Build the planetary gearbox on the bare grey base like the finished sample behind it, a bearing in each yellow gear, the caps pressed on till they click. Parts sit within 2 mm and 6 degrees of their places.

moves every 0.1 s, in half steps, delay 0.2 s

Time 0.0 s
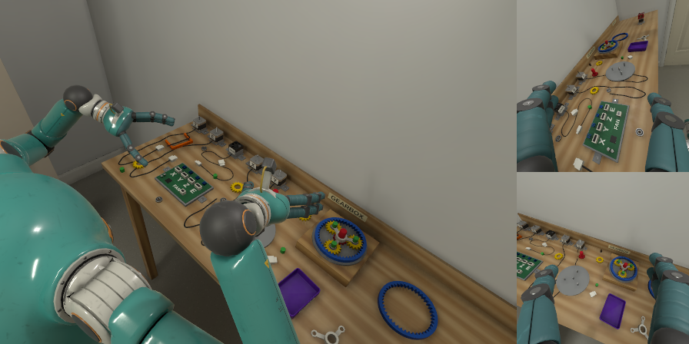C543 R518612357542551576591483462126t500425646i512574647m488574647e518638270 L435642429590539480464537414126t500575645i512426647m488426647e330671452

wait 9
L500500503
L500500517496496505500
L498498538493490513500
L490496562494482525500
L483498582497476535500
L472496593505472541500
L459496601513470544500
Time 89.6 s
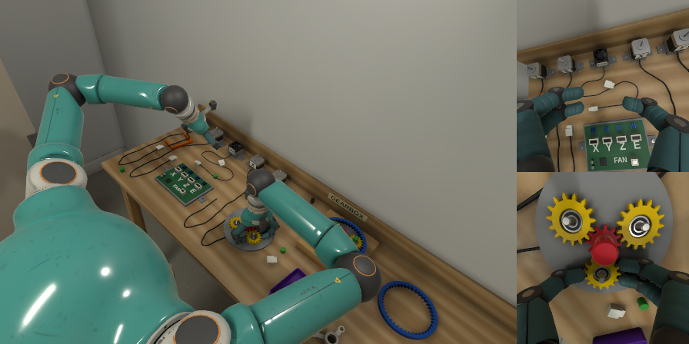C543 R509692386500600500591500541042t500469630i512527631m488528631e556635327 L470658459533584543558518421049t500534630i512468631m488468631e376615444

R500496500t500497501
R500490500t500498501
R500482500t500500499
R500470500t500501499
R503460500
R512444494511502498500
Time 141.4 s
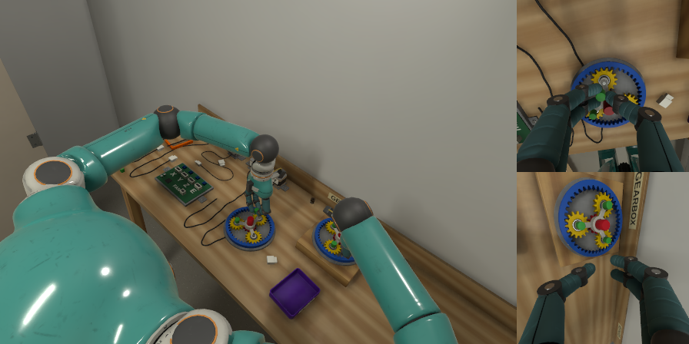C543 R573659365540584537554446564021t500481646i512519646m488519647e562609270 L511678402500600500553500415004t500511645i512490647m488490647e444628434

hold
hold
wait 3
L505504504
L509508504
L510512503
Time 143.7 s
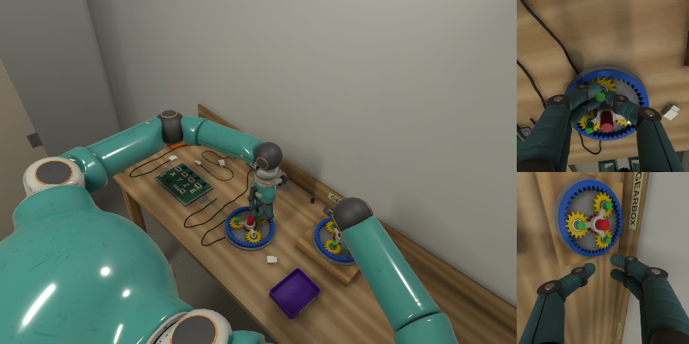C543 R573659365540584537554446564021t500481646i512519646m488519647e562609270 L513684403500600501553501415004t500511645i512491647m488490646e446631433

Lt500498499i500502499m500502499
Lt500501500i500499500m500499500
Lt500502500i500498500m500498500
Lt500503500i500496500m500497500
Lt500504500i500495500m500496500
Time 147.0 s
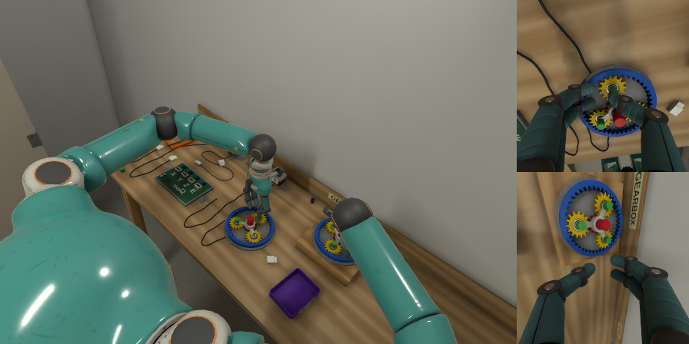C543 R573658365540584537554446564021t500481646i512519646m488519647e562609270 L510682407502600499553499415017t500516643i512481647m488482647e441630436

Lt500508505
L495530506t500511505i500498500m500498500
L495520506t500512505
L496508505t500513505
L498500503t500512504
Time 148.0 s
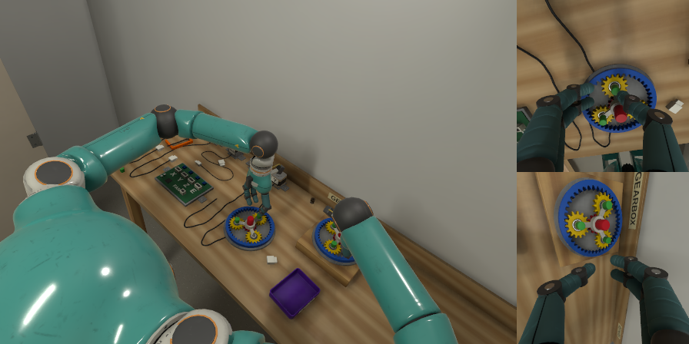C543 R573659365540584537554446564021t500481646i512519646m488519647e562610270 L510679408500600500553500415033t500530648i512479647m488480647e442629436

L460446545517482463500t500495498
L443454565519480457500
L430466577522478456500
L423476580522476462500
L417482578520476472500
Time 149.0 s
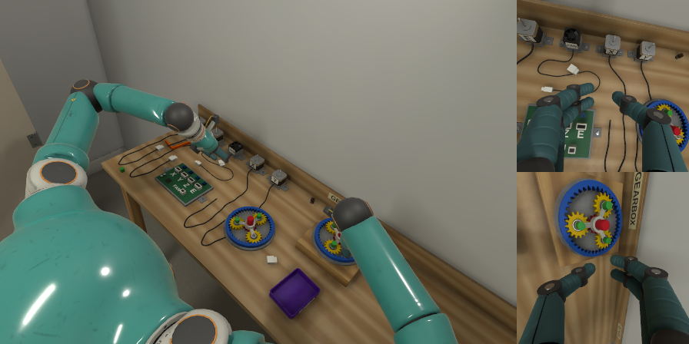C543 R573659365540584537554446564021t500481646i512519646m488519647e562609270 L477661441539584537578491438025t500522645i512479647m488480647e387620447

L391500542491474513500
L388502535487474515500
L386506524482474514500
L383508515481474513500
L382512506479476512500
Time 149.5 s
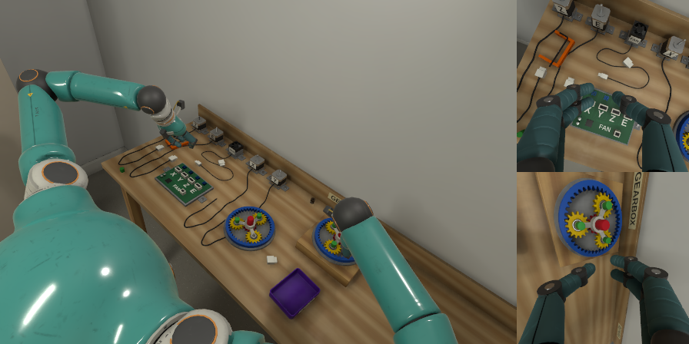C543 R573659365540584537554446564021t500481646i512519646m488519647e562610270 L446661453520590538592496460025t500522645i512479647m488480647e362610437

L382516499476476512500
L384522493472474512500
L388530488469474509500
L393544485471476506500e462478440
L403556484476478502500
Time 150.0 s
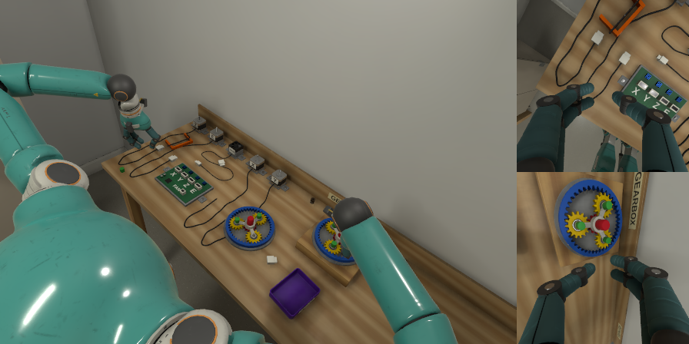C543 R573659365540584537554446564021t500481646i512519646m488519647e562610270 L414666453503598519599500484025t500522645i512479647m488480647e343599418

L431560487484480501500
L460556491489484502500
L484542496494490501500
L496526499497494500500
L497512500
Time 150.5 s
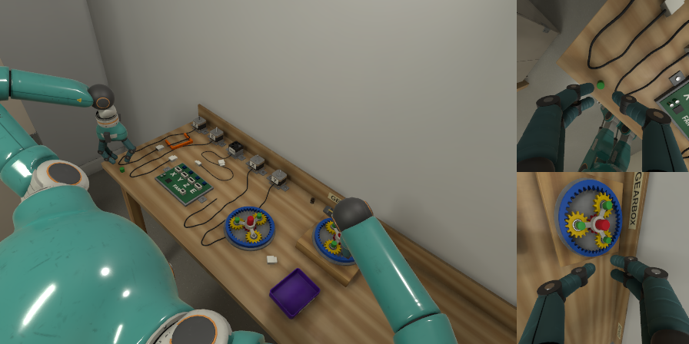C543 R573659365540584537554446564021t500481646i512519646m488519647e562610270 L394680449500600501600500502025t500522645i512479647m488480647e338595407

hold
L500500500
hold
hold
L502506501
L502514501
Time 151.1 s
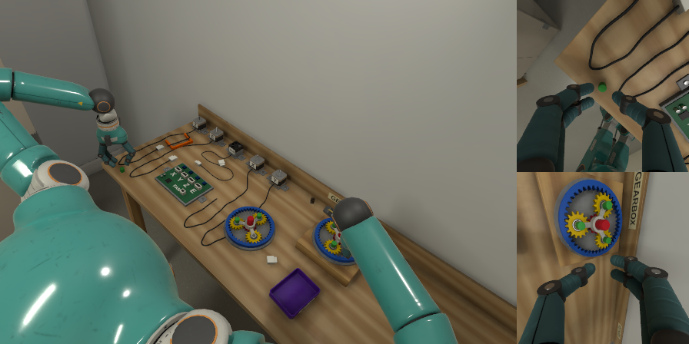C543 R573659365540584537554446564021t500481646i512519646m488519647e562610270 L394682449500600501600500504025t500522645i512479647m488480647e338595408

L500520500
L500522500498500499500
L500522500
L499520502
L500514500
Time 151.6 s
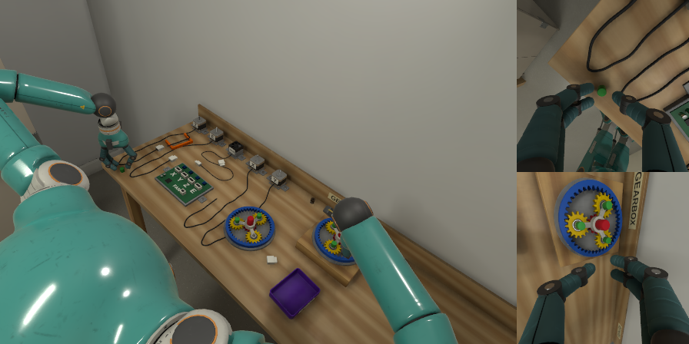C543 R573659365540584537554446564021t500481646i512519646m488519647e562610270 L394687449500600500600500504025t500522645i512479647m488480647e339595410

L500508500
hold
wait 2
L500502500t500495500i500505500m500505500
hold
L500502500t500495500i500505500m500505500
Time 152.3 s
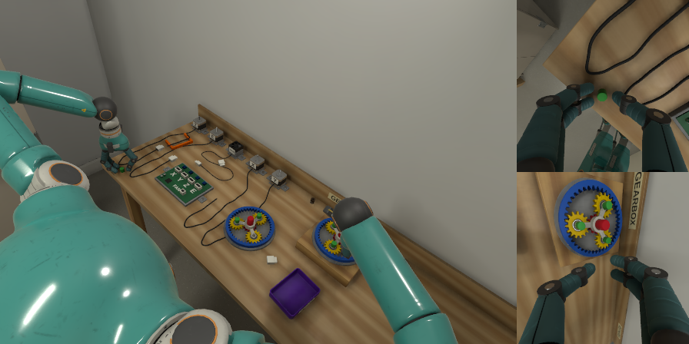C543 R573659365540584537554446564021t500481646i512519646m488519647e562610270 L394690449500600500600500504025t500522645i512479647m488480647e340596412

Lt500495500i500505500m500505500
Lt500495500i500505500m500505500
Lt500495500i500505500m500505500
Lt500495500i500506500m500505500
Lt500498500i500505500m500505500
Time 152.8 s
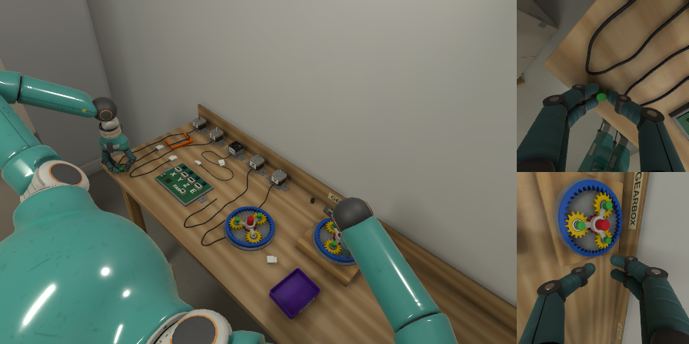C543 R573659365540584537554446564021t500481646i512519646m488519647e562610270 L394690449500600500600500504010t500514645i512487647m488487647e340596412

Li500501500m500501500
Lt500496498i500503498m500503498
Lt500492496i500505497m500505497
L502498501t500491496i500507497m500507497
L500492500
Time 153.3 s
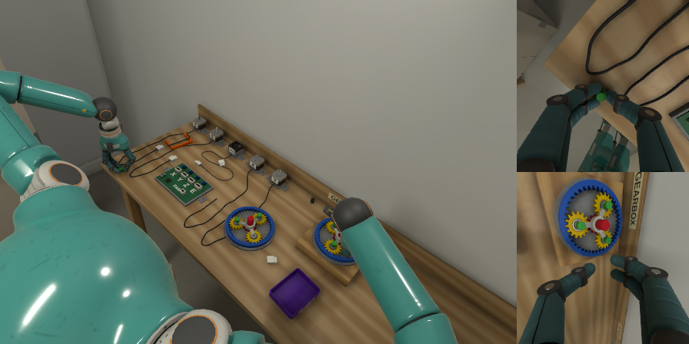C543 R573659365540584537554446564021t500481646i512519646m488519647e562610270 L394690449500600500600500504006t500512646i512490647m488489647e340596412

L500484500
L502476497
L514456491504498501500e491498486
L531436481507496500500
R500500500 L562434466502494501500
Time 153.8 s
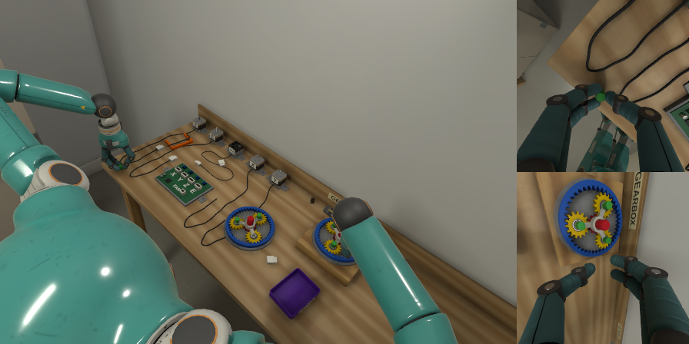C543 R573659365540584537554446564021t500481646i512519646m488519647e562610270 L395686449500600500600500504004t500511645i512490646m488490646e339595410

L587446451494494501500
L602462443493494500500
L608474439496494499500
L609482438498494499500
L609488438498492499500
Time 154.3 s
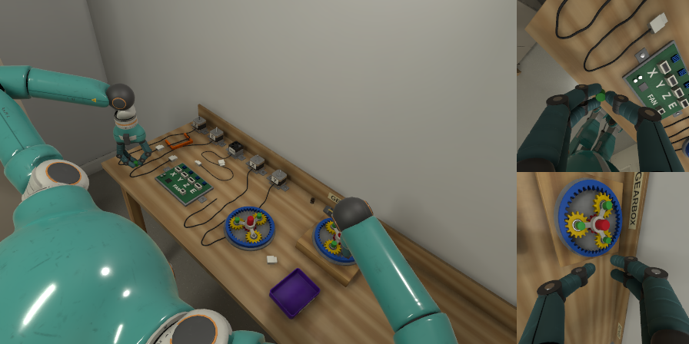C543 R573659365540584537554446564021t500481646i512519646m488519647e562609270 L416671437500600500600500509004t500511645i512490646m488490646e343598417

L609492438500492500500e615554590
L610494436500492500500
L610496436498494499500
L610500436500494497500
L608502435504492491500
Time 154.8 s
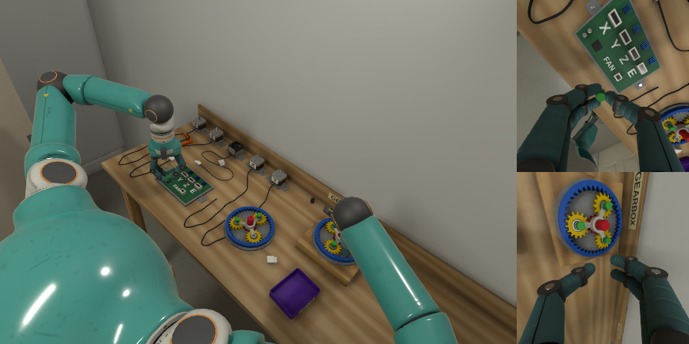C543 R573659365540584537554446564021t500481646i512519646m488519647e562609270 L445668420500600501599500516004t500511645i512490646m488490646e371613441

L608502435508492481500
L606504435510494473500e614514496
L606508435508494469500e601510489
L606510435504494471500
L606512438498494479500
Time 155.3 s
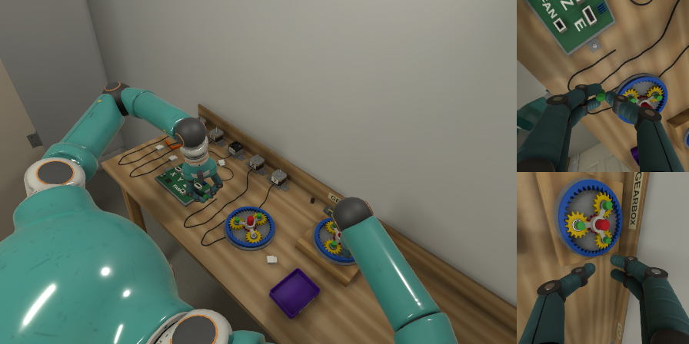C543 R573659365540584537554446564021t500481646i512519646m488519647e562610270 L476669403515599507596484521004t500511645i512490646m488490646e408620447

L608518439492494501500
L604522444488496521500
L580526457489496529500
L551526473493496527500
L525522486496498519500
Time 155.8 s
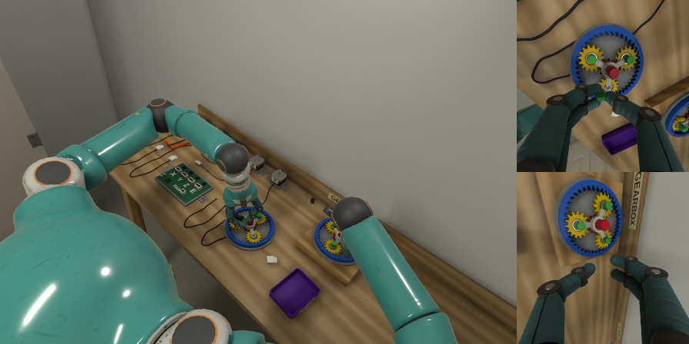C543 R573659365540584537554446564021t500481646i512519646m488519647e562610270 L504674387514599503595485527004t500511645i512490646m488490646e439625437

L510518493496500512500
L504510498498500506500
L502504501
L500502500
L500502500500500500500
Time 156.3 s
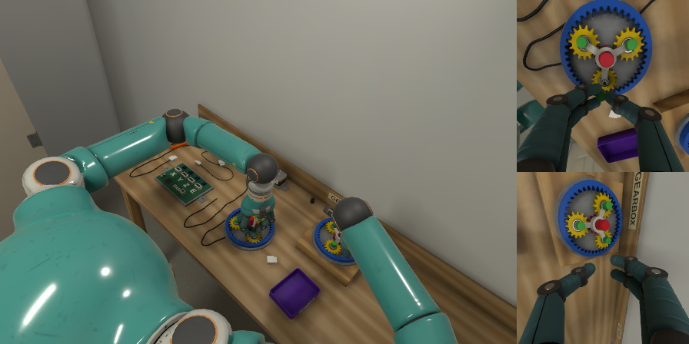C543 R573659365540584537554446564021t500481646i512519646m488519647e562610270 L509678384500600500596500529004t500511645i512490646m488490646e451627429

L500500500
hold
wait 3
L501504506
L502508511
L503510512
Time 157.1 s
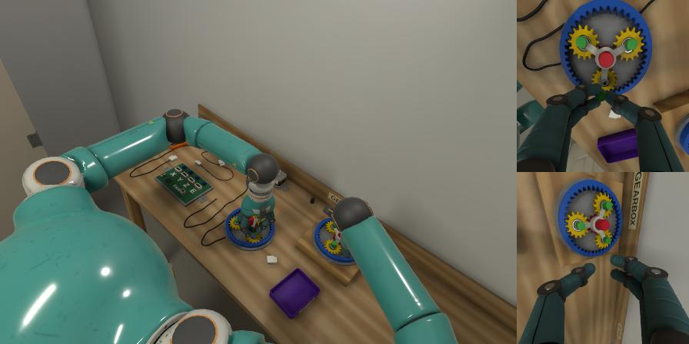C543 R573659365540584537554446564021t500481646i512519646m488519647e562610270 L509678384500600500596500529004t500511645i512490646m488490646e451627429

L502510511500500497500
L500510507
L499510504
L502508501
L502508501
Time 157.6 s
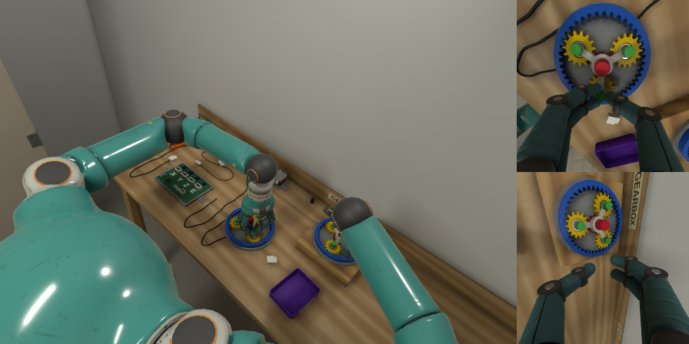C543 R573659365540584537554446564021t500481646i512519646m488519647e562610270 L510681386501600500596499529004t500511645i512490646m488490646e449629431

L500510500
L498510499
L498508499
L500506500
hold
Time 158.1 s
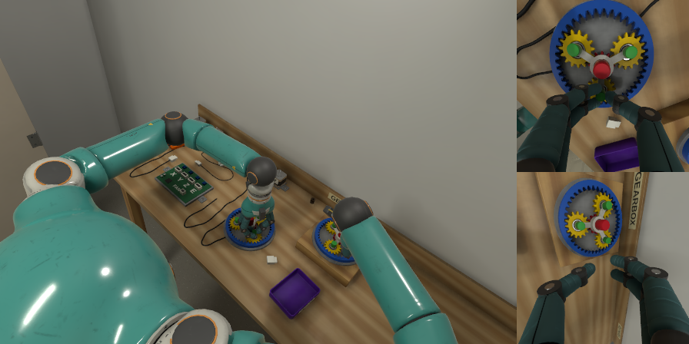C543 R573659365540584537554446564021t500481646i512519646m488519647e562610270 L510684386501600500596499529004t500511645i512490646m488490646e449630431

hold
hold
Lt500496499i500503499m500503499
Lt500499500i500501500m500501500
Lt500501500i500498500m500498500
Lt500503500i500497500m500497500
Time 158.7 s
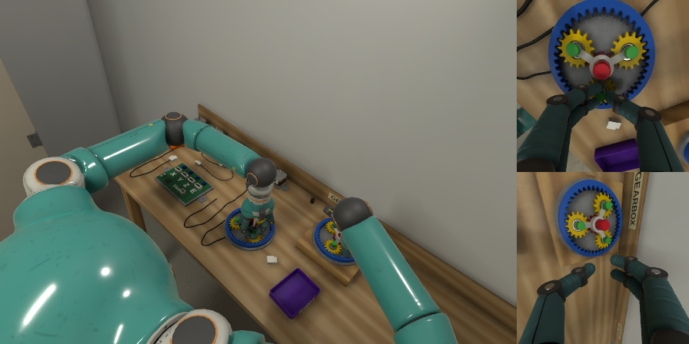C543 R573659365540584537554446564021t500481646i512519646m488519647e562610270 L510684386501600500596499529004t500511645i512490646m488490646e449631431

Lt500504499i500496499m500496499
Lt500506500i500493500m500494500
hold
hold
Lt500502500
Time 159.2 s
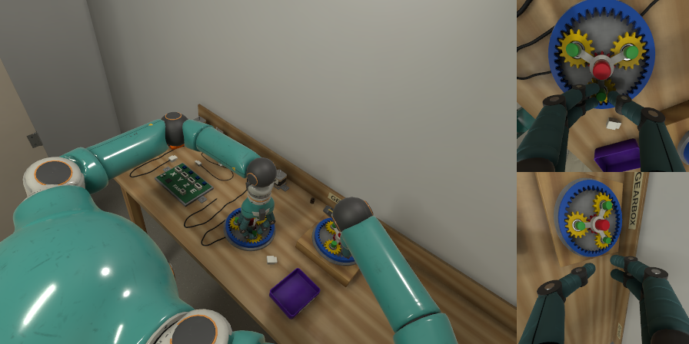C543 R573659365540584537554446564021t500481646i512519646m488519647e562610270 L510684386501600500596499529013t500516645i512486646m488485646e449631431

hold
L500496500
L498488499
L497482498
L494482498
L488488496
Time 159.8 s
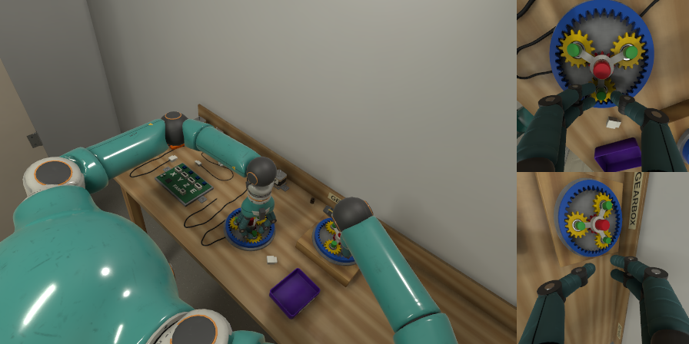C543 R573659365540584537554446564021t500481646i512519646m488519647e562610270 L509683386501600500596499529021t500520645i512482647m488482646e449630431

L479494492
L474500491
L479502495
L488502496
hold
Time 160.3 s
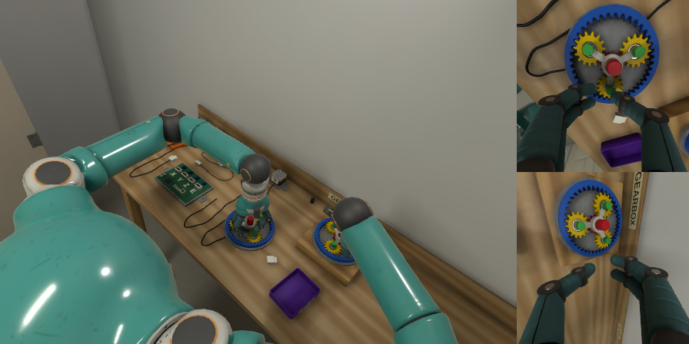C543 R573659365540584537554446564021t500481646i512519646m488519647e562610270 L505680385501600500596499529021t500520645i512482647m488482646e447629432

hold
hold
L500502500
L500504500
L500510500
L500516500
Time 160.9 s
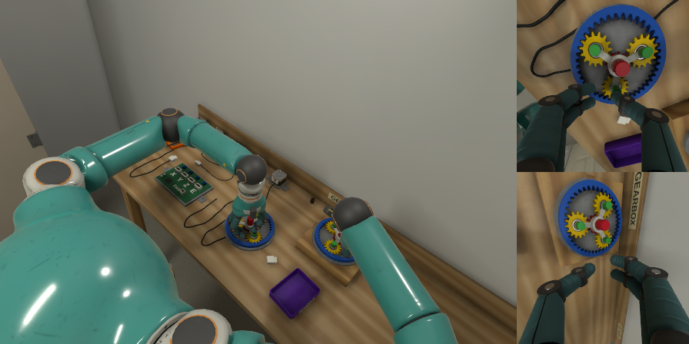C543 R573659365540584537554446564021t500481646i512519646m488519647e562610270 L504681384501600500596499529021t500520645i512482647m488482646e447629433

L497522500
L496526499
L496530499499500504500t500503502
L496532499t500504503
L493532500
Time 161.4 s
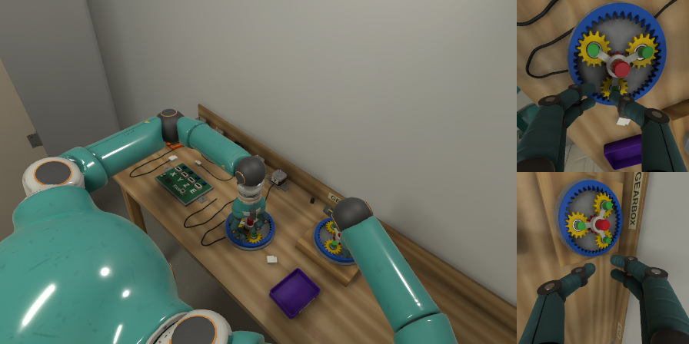C543 R573658365540584537554446564021t500481646i512519646m488519647e562610270 L504682384503600500596497529018t500517643i512482647m488482646e446630433

Lt500506504
Lt500507505
L493532500
L493530500t500508505
L493520500
